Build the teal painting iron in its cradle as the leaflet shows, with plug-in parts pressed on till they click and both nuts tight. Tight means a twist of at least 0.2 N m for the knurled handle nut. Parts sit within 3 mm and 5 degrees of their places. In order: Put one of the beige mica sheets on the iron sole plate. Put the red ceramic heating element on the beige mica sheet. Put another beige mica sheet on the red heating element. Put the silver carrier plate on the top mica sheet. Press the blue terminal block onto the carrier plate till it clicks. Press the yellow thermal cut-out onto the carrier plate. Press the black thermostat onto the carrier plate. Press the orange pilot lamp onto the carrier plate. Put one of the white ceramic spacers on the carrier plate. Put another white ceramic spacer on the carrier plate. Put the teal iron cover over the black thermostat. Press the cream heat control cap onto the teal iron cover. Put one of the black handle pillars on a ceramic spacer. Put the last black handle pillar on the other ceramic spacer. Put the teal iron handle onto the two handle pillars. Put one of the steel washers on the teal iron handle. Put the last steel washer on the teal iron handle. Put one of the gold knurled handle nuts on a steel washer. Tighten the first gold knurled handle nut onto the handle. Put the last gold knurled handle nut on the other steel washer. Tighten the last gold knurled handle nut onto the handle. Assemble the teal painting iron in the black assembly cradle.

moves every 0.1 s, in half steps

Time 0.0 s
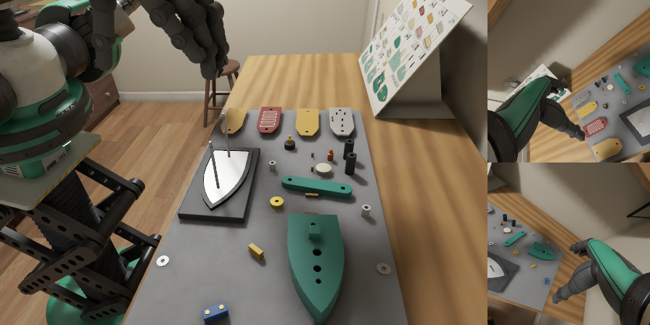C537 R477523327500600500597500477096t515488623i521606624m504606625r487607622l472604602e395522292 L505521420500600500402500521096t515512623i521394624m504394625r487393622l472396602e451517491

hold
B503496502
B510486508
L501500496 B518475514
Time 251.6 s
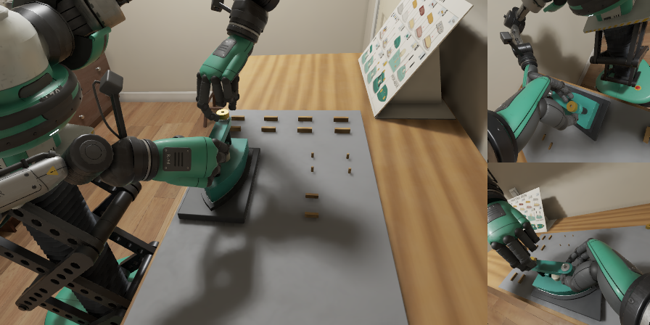C537 R476579369514557581599500483012t515527624i515564625m506544566r490540559l479540553e389540272 L481571396500600501566499575033t515477624i523429626m507430625r490461565l478460559e456517478

Rt503523493i504478492m500500497l500501498 L498498500498384499500
Rt502522493m500500497 L496496501498384499500e441458570
Rt502521493i503479492m500501498r499501499 L496496501498388499500
Rt502520494i503480493l500501499 L496496501498398499500e443424518
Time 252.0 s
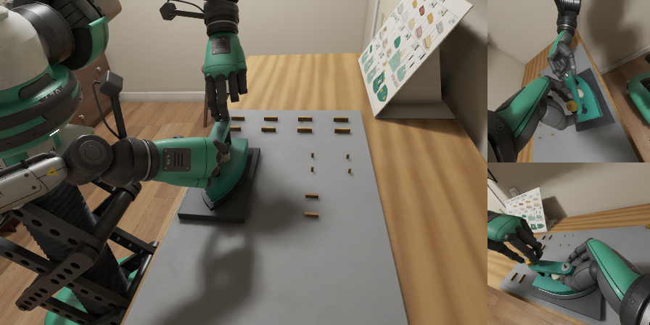C537 R476579369514557581599500483012t515527624i515564625m507545563r490542557l479541552e389540272 L481571396500600501491499600033t515477624i523429626m507430625r490460566l479461560e445508492

Rr499501499 L498498499498408499500
Rt502519494i503481493r500501499 L498498499500416498500e443386452
L498498500500424500500
R500500498 L499498502502430500500e446406423
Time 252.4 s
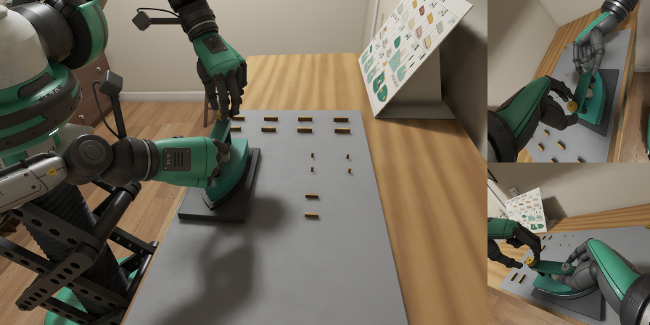C537 R476579369514557581599500483012t515527624i515564625m507545563r490543556l478542551e389540272 L481571396499600500437500578033t515477624i523429626m507430625r490460566l479461560e434487485

L499500502502432500500e462438435
Rt502521493i503480493 L498500500501426498500e484468450
L500500498500418498500e509490461
L501500498500410498500e532508463
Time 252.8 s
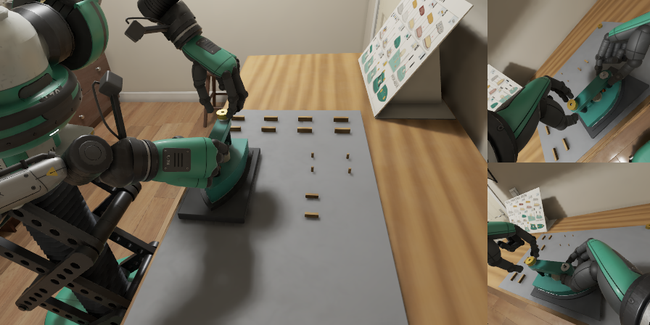C537 R476579369514557581599500483012t515527624i515564625m507545563r490543556l478542551e389540272 L480571396500600500406500533033t515477624i523429626m507430625r490460566l479461560e430479474

L501498498500398500500e555526454
L501498496502388500500e571542444
L501500498502386500500e562538425
L500502498502386500500
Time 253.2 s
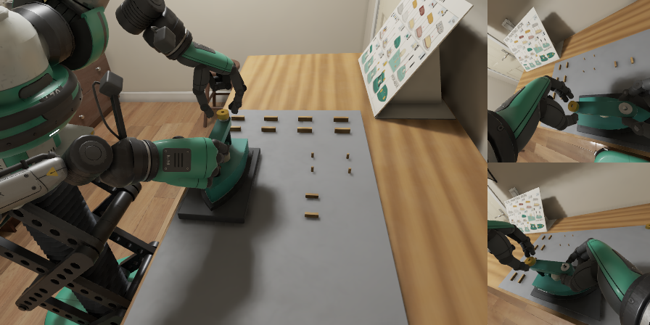C537 R476579369514557581599500483012t515527624i515564625m507545563r490543556l478542551e389540272 L481571396501600500410501457033t515477624i523429626m507430625r490460566l479461560e442486463

L500500498500384500500e539532414
L497500497500384502500e542546428
L498502500500386502500
L500504500500388502500
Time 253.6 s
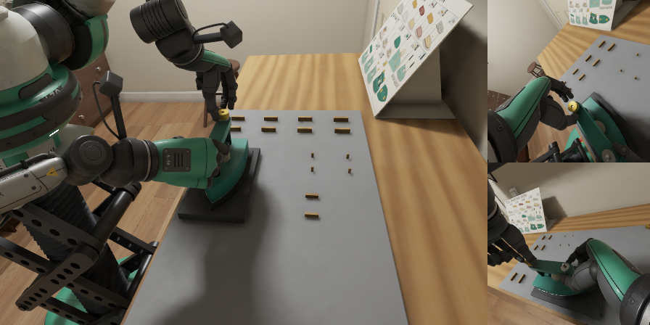C537 R476579369514557581599500483012t515527624i515564625m507545563r490543556l478542551e389540272 L481571396501600500470500405033t515477624i523429626m507430625r490460566l479461560e449492448

L500504500500394502500
L500502500500406502500e502512456
L500500500500440502500e488492466
L500498498500476500500
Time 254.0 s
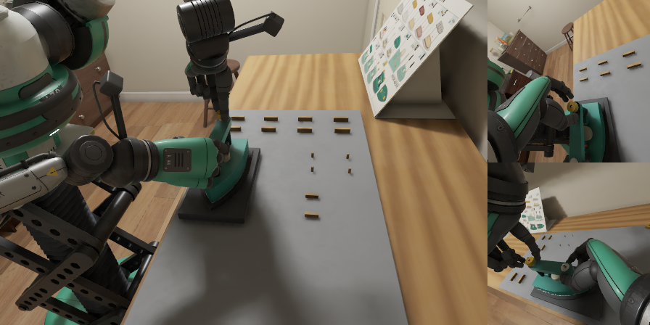C537 R476579369514557581599500483012t515527624i515564625m507545563r490543556l478542551e389540272 L481571395500600501525500403033t515477624i523429626m507430625r490460566l479461560e450495439

L498500500
hold
hold
hold
Lt500495500i500506500m500505500
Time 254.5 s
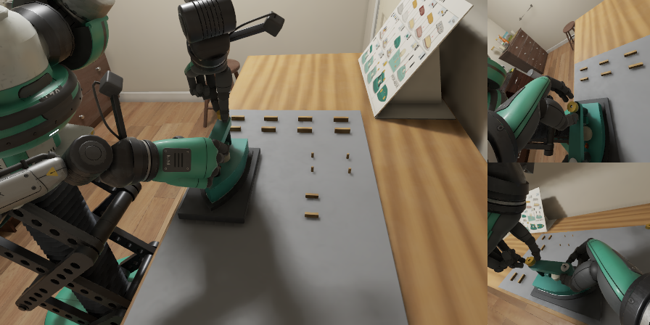C537 R476579369514557581599500483012t515527624i515564625m507545563r490543556l478542551e389540272 L481571396500600501525500403033t515477624i523429626m507430625r490460566l479461560e449495438

Rt501521493i504479492 L498500500500500498500
Lt500495500i500506500m500505500
Lt500495500i500506500m500505500
Lt500500499i500506500m500505500
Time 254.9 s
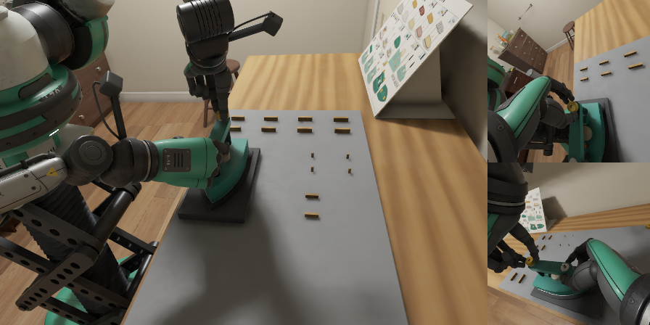C537 R476579369514557581599500483012t515527624i516564625m507545563r490543556l478542551e389540272 L481571396501600500525500403022t515473625i523436626m507435625r490460566l479461560e449495439

Rt502523493i503477492 L500500500500508500500t500501500i500506500m500505500e495494497
Ri503477491 L498500500500546500500i500501499m500505500e486480503
L498500500500586500500t501494499i500503499m500501499
Rt502522493i503478492 L498500499500610500500t501489498i499506498m500503498r500500498l500500498
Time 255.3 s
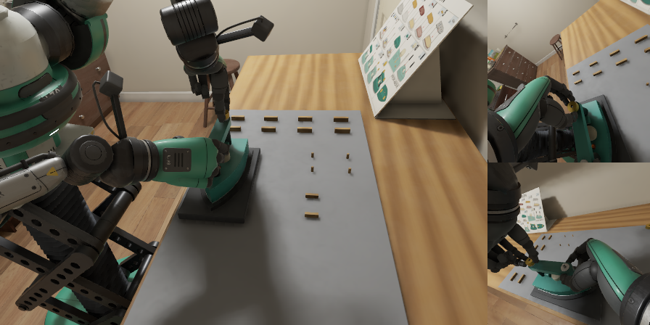C537 R476579369514557581599500483012t515527624i515564625m507545563r490543556l478542551e389540272 L481571396501600500504500400020t515474625i524438626m507440626r490460566l479461560e447492440

L498500499500616502500t501484496i499509497m499504497r500500497e502492569
Rt502520494i504480493 L498498499502614501500i499510497m499505498l501500497e516512591
L500498500500614500500i498512496m499506497r500500497
Rt501519494i503481493 L498498500500614498500m500506498r500500497l501499498
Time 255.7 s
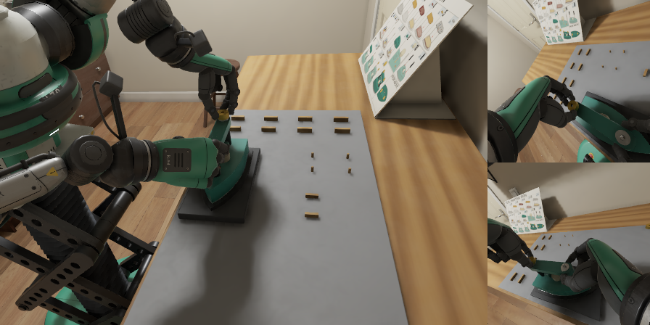C537 R476579369514557581599500483012t515527624i516564625m507545563r490543556l478542551e389540272 L481572396500600501423501436015t515469624i524438626m506441624r490460563l479461557e448492457

Rt501520494 L496498499500614500500l500500498e485508607
L496498499500614500500r500500497l500500498
Rt502521494i503480493 L496498501500614500500e479536616
L496500501498612500500r500499497l500499498
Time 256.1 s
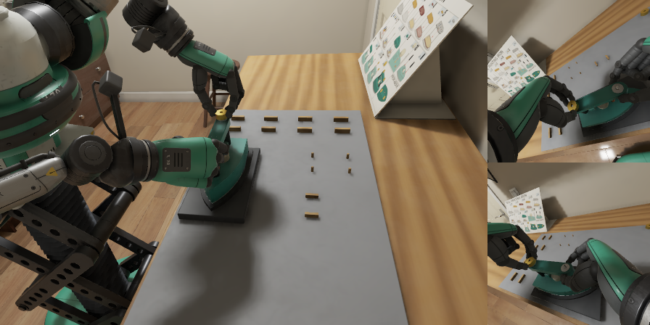C537 R476579369514557581599500483013t515527624i515564625m507545563r490543556l478542551e389540272 L481571396501600501401501513015t515469624i524437626m506441625r490460560l479460554e445496479

L496500501499610502500e478552596
L496500501500602502500
L498500500500594500500r500499498l500499498
Rt502521494i503482494 L498500500498588500500e507566535
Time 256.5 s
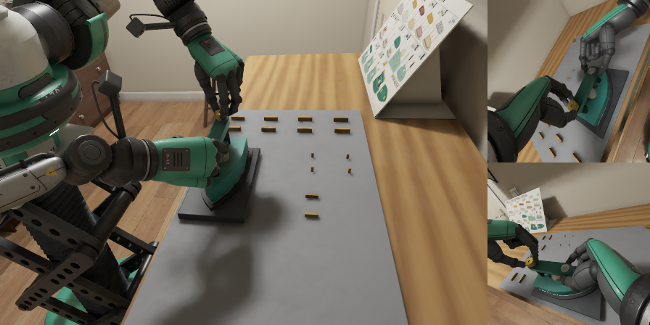C537 R476579369514557581599500483013t515526624i515563625m507545563r490543556l478542551e389540272 L481571396502600501435500576015t514469624i524437626m506441625r490459557l478459552e442506494

L499500502499586502500e519584526
L500500502499588502500t502488496i498512496m500505498r500498499e530594511
L500500502501594504500e538588487
L499500504501604504500
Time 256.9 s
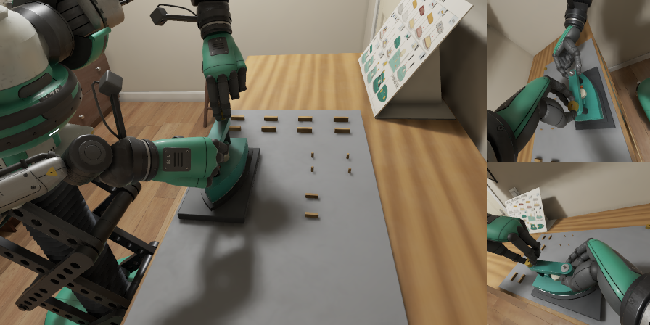C537 R476579369514557581599500483013t515526624i515563625m507545563r490543556l478542551e389540272 L481572396503600501494500600015t514469624i524437626m506440625r490457556l478459551e448523496

L499500502501612504500
Rt502520494i503483494 L499500502501616504500e549520422
L499500502503616503500
Rt502519494 L499498502502616501500
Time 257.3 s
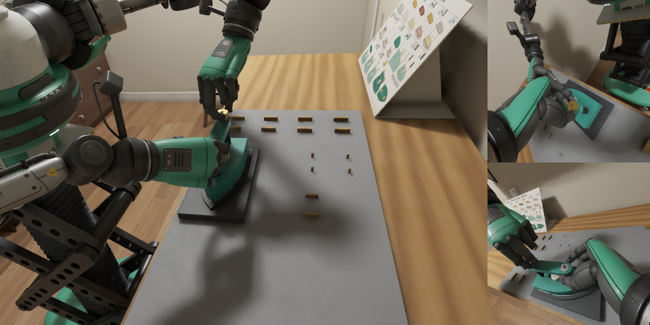C537 R476579369514557581599500483013t515527624i516564625m507545563r490543556l478542551e389540272 L481572396502600500568499573015t514469624i524437626m506440625r490457556l478459551e457529482

Rt502520494 L499498502502616501500e535496397
Ri503481494 L499498502504614501500
Rt501521493i503480493 L499498502504614501500t504489497m500505498e516482404
L498498500504614501500e505460410
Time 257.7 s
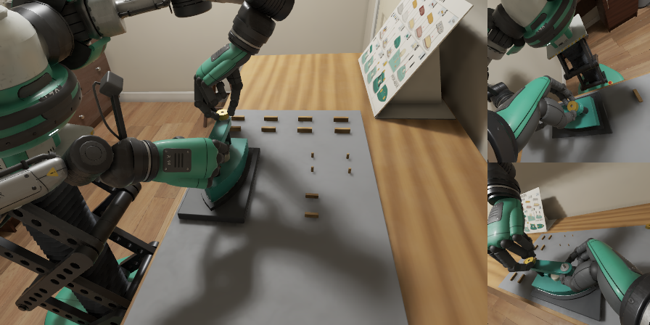C537 R476579369514557581599500483012t516527624i516564625m507545563r490543556l478542551e389540272 L481572396501600499600499499015t514470624i524438626m506441625r490457556l478459551e463529462

L500498500504614499500t504491498i499510497m500503499e491426420
Rt501520494 L500498502502614500500t503489498m500503499e482414432
L500498502502582500500t503487497i498511497m500504499e482438453
L500498502502538500500t503486496
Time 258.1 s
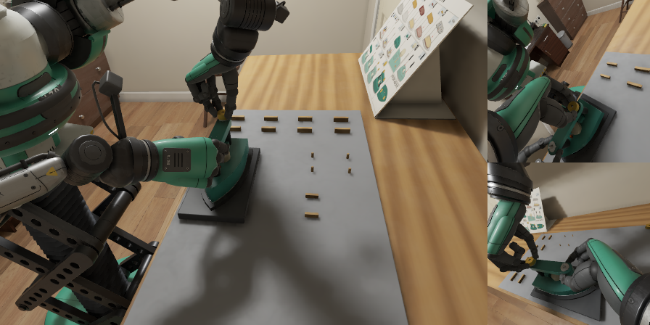C537 R476579369514557581599500483012t516527624i516564625m507545563r490543556l478542551e389540272 L481572396501600500573499432016t515471624i524439626m506441625r490457556l478459551e460514448

Rt501519494i502481493
Lm500503498
Rt501518495i503482494 Li499511496
Lt501493498i499506498m500502499
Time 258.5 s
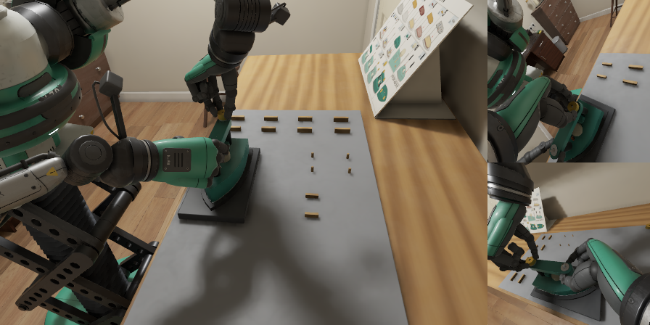C537 R476579369514557581599500483012t516527624i515564625m507545563r490543556l478542551e389540272 L481572396501600500570500429016t515471624i523439626m506441624r490457556l478459551e460514447

Lt501500500i499500500m500500501
Ri502483494 Lt500501500i499499500m500499500
Lt500501500i500498500m500498500
Lt501502500i500498500m500498500
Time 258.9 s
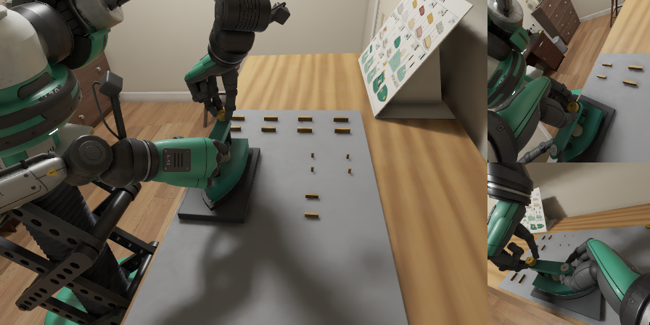C537 R476579369514557581599500483013t515527624i515564625m507545563r490543556l478542551e389540272 L481571396501600501570500429019t514473624i523437626m506440625r490457556l478459551e460514447

L500500500t501503500i500497500m500497500
Lt501507500i500492500m500490500r500501504l500501501
Lt500504500m500489500l501502505
Lt500501500i501495499m500493500r500502507l500501504
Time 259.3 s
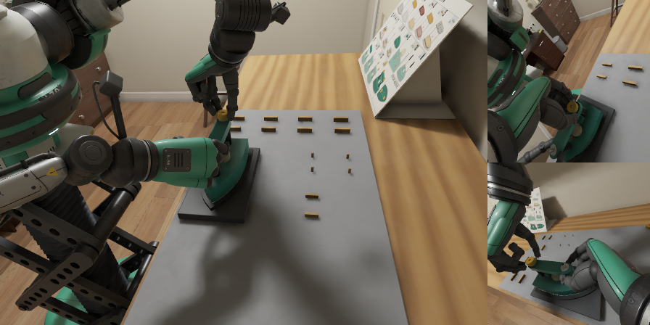C537 R476579369514557581599500483013t515527624i515564625m507545563r490543556l478542551e389540272 L481572396501600500570499429032t515478624i523430626m506431625r490458559l478460553e460514448

Lt500499500i501499499l500501503
L500498500500476500500r499500503l500500502
L500498500498432500500m500501500r500500502e501506522
L500498502498398500500r500500502l501500502
